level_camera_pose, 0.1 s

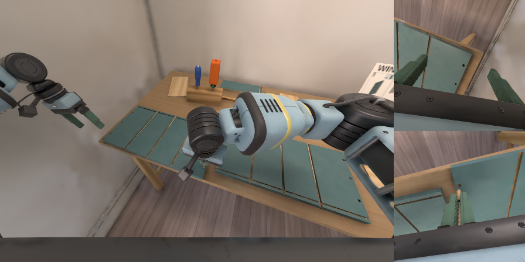R 27 409 207, 5 99 15, -94 0 34, 6. L -401 360 332, 25 97 -6, -93 26 26, 110. Base. Head 0 50. Camera 475, 0 77 64, 100 0 0
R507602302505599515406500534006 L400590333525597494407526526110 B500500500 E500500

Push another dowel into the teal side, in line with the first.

R506605302505599515406500534000
